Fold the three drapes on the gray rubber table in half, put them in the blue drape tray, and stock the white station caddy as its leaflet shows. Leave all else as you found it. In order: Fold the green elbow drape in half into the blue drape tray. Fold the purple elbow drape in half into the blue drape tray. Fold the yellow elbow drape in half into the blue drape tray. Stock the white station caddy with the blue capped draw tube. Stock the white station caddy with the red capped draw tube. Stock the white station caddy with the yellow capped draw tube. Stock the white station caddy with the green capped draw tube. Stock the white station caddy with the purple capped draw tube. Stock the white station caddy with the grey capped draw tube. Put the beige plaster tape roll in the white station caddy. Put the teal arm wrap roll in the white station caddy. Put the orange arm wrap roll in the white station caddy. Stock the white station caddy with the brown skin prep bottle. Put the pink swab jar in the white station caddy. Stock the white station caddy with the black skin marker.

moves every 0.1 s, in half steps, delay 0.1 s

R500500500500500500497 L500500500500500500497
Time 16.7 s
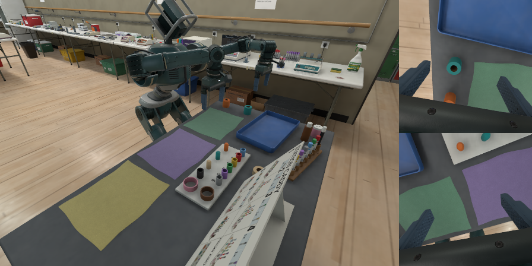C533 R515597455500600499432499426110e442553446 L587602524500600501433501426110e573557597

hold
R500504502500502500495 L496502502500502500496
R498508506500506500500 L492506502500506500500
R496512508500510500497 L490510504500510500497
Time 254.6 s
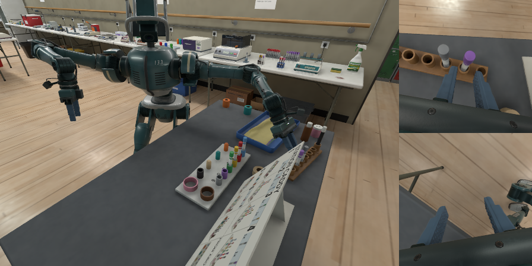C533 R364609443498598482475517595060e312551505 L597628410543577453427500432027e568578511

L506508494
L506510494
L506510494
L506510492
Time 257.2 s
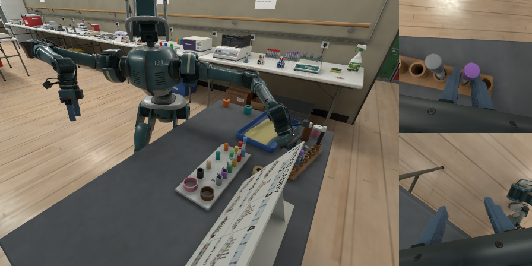C533 R364609443498598482475517595060e312551505 L603637405544576453427500432015e567583504

L500500500500500500497
hold
L500500500500500500497
hold
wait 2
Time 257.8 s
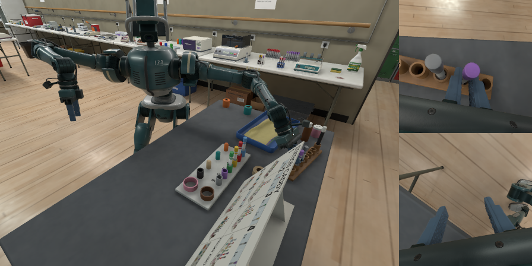C533 R364609443498598482475517595060e312551505 L603637405544576453427500432012e567583504

L500498500
L500494500
L500488500
L500486500
L500482500
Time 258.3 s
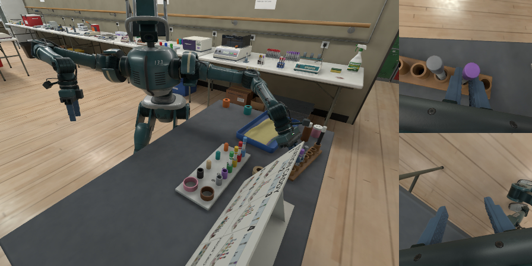C533 R364609443498598482475517595060e312551505 L603636405544577453427500432012e567583505

L500480500
L500478500
L500478500
L500478500
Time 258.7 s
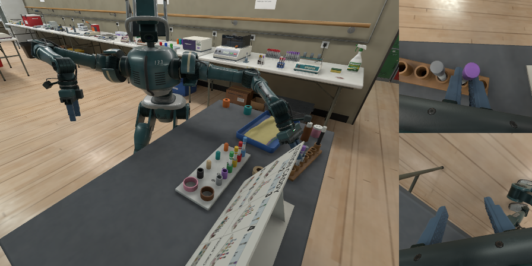C533 R364609443498598482475517595060e312551505 L603631405544576453427500432012e567582505

L498478502
L494478504
L490476508
L484474514
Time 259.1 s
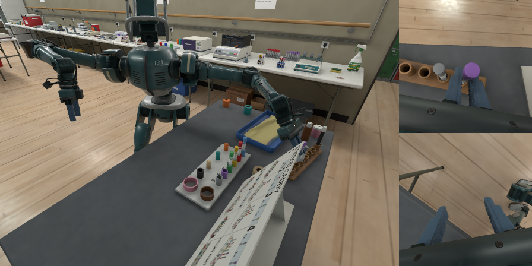C533 R364609443498598482475517595060e312551505 L602626405544576453427500432012e567581506

L477474517
L475478519
L473484517
L472490511
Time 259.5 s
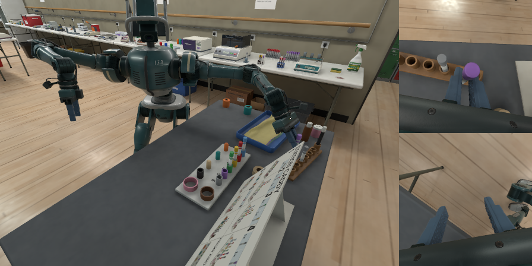C533 R364609443498598482475517595060e312551505 L597620409544576453427500432012e568578510

L470496507
L466498499
L458498493
L450498485502498502500
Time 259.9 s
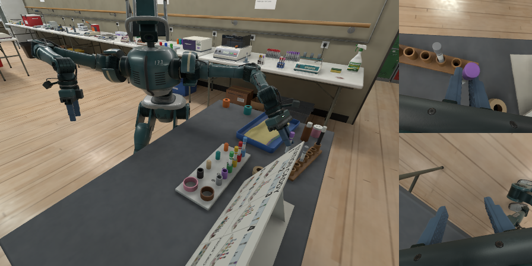C533 R364609443498598482475517595060e312551505 L590619410544576453427500432012e569577512

L449498480
L443498476500498500500
L441496472e493508462
L439498470
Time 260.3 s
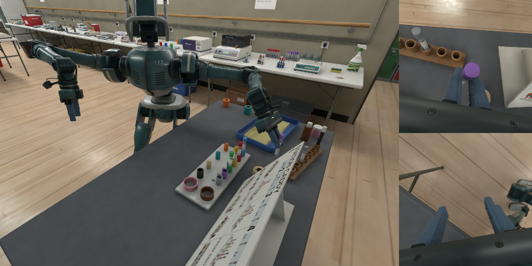C533 R364609443498598482475517595060e312551505 L578619406545577454428500431012e567580507

L437498468500498500500
L435500468
L435500466500498500500
L437500466
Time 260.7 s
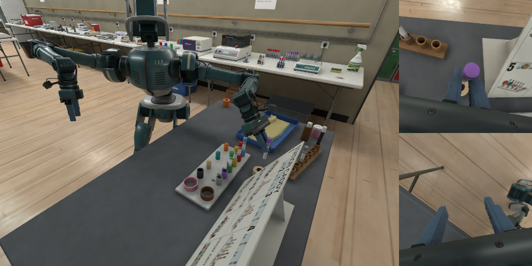C533 R364609443498598482475517595060e312551505 L563618399545577454429500430012e564582497

L439500468500498500500
L443500472
L447500474500498500500
L451500479
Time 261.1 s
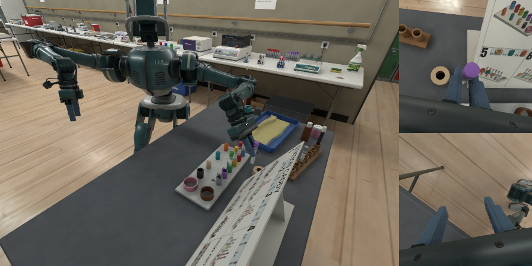C533 R364609443498598482475517595060e312551505 L550618392546577455430500429012e558586486

L454500483
L460500489e483498475
L466500495
L470502499
